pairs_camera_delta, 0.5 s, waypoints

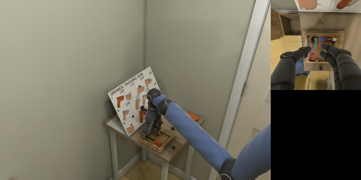R 97 245 1395, 0 82 58, 66 -43 61, 27, tips 0 -26 179, 15 24 181, -15 24 180. Base. Camera 1056, -1 -83 -56

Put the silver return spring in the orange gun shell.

grip=+125 thumb thumb_x=+0 thumb_y=-68 thumb_z=-3 index index_x=+0 index_y=+66 index_z=-2 middle middle_x=+0 middle_y=+67 middle_z=-2
